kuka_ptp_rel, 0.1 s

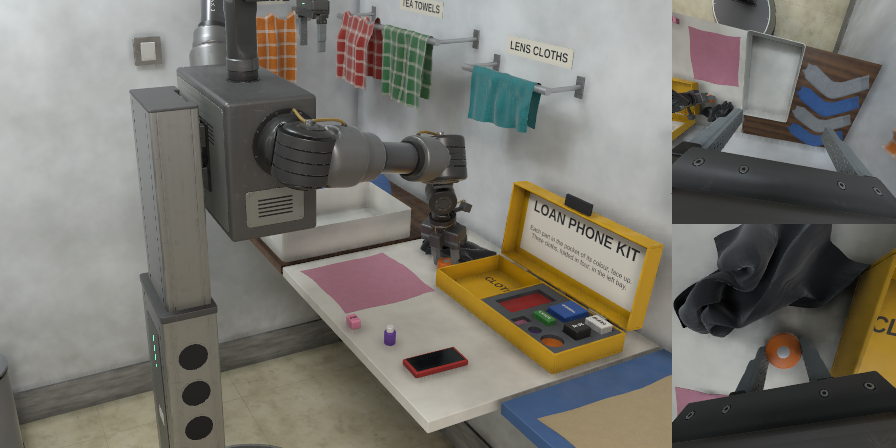R joints 79 -11 -114 52 -55 -5 -49, 602 51 800, 22 11 -97, 43 -90 0, 44. L joints -7 147 17 100 -79 55 118, 398 455 1318, 0 0 -100, 0 100 0, 110. Torso joints 769. Base. Camera -403 -1389 1648, 39 83 -39, 90 -43 1

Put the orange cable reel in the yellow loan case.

R: PTP_REL {A1 0.46, A2 0.18, A3 0.30, A4 0.64, A5 -0.40, A6 -0.05, A7 0.32}
R: GRIP(36.8)
